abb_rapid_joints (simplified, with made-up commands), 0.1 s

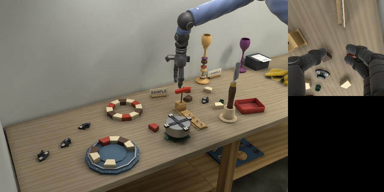R joints 120 45 -131 98 -68 18 -155, 795 -386 920, 0 0 -100, 41 -91 0, 44, tips 0 -34 177, 15 32 178, -15 32 178. Torso joints 621. Base. Camera 359 1131 1717, 34 -80 -49, -92 -39 0
MoveAbsJ [120.2,44.6,-131.2,98.1,-68.0,17.8,-154.9], v10, fine, tool0;
g_MoveTo 43.6;
Set_thumb [0.0,-33.8,176.5];
Set_index [15.2,32.3,177.6];
Set_middle [-15.2,32.4,178.3];
Set_torso [621.3];
Set_base [0.0,0.0,0.0];

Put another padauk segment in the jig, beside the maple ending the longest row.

MoveAbsJ [120.0,49.2,-131.3,99.0,-69.7,15.8,-158.6], v300, fine, tool0;
g_MoveTo 43.3;
Set_thumb [0.0,-33.3,176.4];
Set_index [15.2,32.4,177.5];
Set_middle [-15.2,31.9,178.2];
Set_torso [622.5];
